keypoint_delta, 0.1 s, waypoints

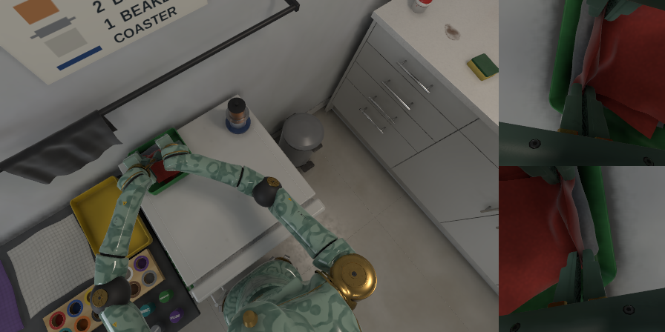R -296 892 359, -41 77 48, -44 -63 64, 5. L -371 889 305, -24 76 60, 44 63 -64, 3. Base. Camera 1795, 0 95 31, 100 0 0

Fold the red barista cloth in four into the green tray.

R500500499501503499498497504 L500500500498497503502502498 B500500500
